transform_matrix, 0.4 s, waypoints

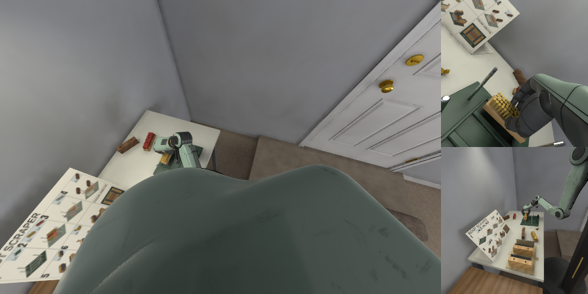R 583 26 88, 19 2 -98, 67 73 15, 28, tips 21 33 148, 27 82 150, 5 80 149, -16 77 145. Base. Camera 84 -35 890, 39 -25 -89, -55 -83 0
matrix: -0.719 0.668 0.190 0.583 0.684 0.729 0.024 0.026 -0.123 0.147 -0.981 0.088; gripper: 0.028; thumb: 0.021 0.033 0.148; index: 0.027 0.082 0.150; middle: 0.005 0.080 0.149; ring: -0.016 0.077 0.145
base: 0.000 0.000 0.000

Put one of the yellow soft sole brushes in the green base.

matrix: -0.719 0.668 0.191 0.583 0.684 0.729 0.024 0.026 -0.124 0.148 -0.981 0.085; gripper: 0.014; thumb: 0.020 0.066 0.136; index: 0.026 0.061 0.144; middle: 0.006 0.070 0.146; ring: -0.016 0.073 0.143
